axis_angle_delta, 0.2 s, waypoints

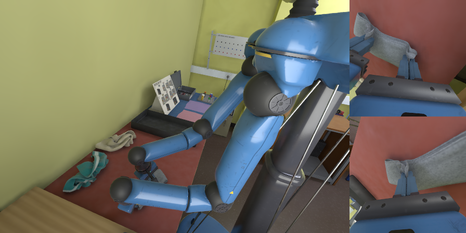R 404 90 32, -17 -40 -90, 35 83 -43, 5. L 414 228 23, 1 -47 -88, -3 88 -47, 6. Base. Camera 182 674 704, 23 -86 -45, -94 -32 14

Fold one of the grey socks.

right position: 0.2 0.6 0.3; rotation: -0.63 0.59 0.51 0.1; gripper: 2.1
left position: 0.0 0.0 0.0; rotation: -1.00 -0.02 -0.02 0.1; gripper: 0.4
base: 0.0 0.0 0.0
